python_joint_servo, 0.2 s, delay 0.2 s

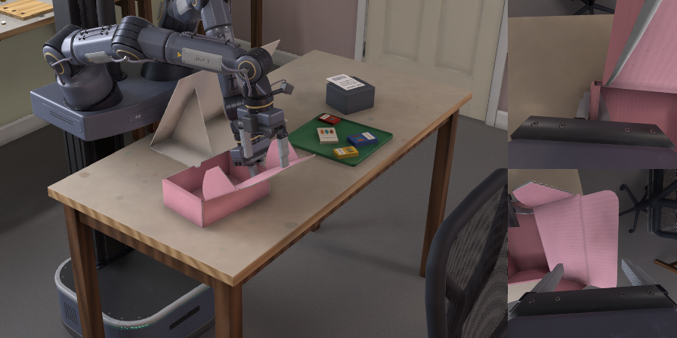R joints -3 70 24 31 -46 79 -69, 715 -135 1022, 17 0 -99, 98 -6 17, 110. L joints -33 72 -23 87 -27 11 47, 570 13 821, 38 -2 -92, -6 -100 0, 9. Torso joints 587. Base. Camera 1763 -1329 1897, -58 64 -50, 74 67 0
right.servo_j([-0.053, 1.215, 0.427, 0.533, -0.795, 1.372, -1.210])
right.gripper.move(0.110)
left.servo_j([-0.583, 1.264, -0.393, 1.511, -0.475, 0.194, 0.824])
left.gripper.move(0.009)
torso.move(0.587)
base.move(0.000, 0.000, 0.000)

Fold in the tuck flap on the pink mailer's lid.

right.servo_j([-0.057, 1.225, 0.422, 0.512, -0.798, 1.369, -1.216])
left.servo_j([-0.594, 1.291, -0.410, 1.507, -0.469, 0.168, 0.844])
left.gripper.move(0.007)
